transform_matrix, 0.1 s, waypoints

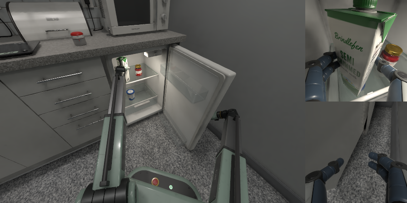R 767 -237 332, 33 64 -69, 89 -46 0, 54, tips 0 -36 146, 12 35 147, -12 35 147. L 876 527 649, 84 43 -35, 45 -89 0, 69, tips 0 48 146, 12 -39 147, -12 -38 146. Camera 42 22 1090, 72 19 -67, 26 -97 0
right matrix: 0.318 0.890 0.327 0.767 0.618 -0.456 0.641 -0.237 0.719 -0.001 -0.695 0.332; gripper: 0.054; thumb: 0.000 -0.036 0.146; index: 0.012 0.035 0.147; middle: -0.012 0.035 0.147
left matrix: 0.309 0.454 0.836 0.876 0.159 -0.891 0.425 0.527 0.938 0.001 -0.347 0.649; gripper: 0.069; thumb: 0.000 0.048 0.146; index: 0.012 -0.039 0.147; middle: -0.012 -0.038 0.146

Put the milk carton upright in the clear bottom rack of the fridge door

right matrix: 0.317 0.890 0.328 0.767 0.617 -0.456 0.641 -0.237 0.720 -0.001 -0.694 0.333; gripper: 0.055; thumb: 0.000 -0.037 0.146
left matrix: 0.314 0.367 0.876 0.852 0.126 -0.930 0.344 0.456 0.941 0.002 -0.338 0.671; gripper: 0.054; thumb: 0.000 0.013 0.139; index: 0.012 -0.009 0.139; middle: -0.012 -0.009 0.139
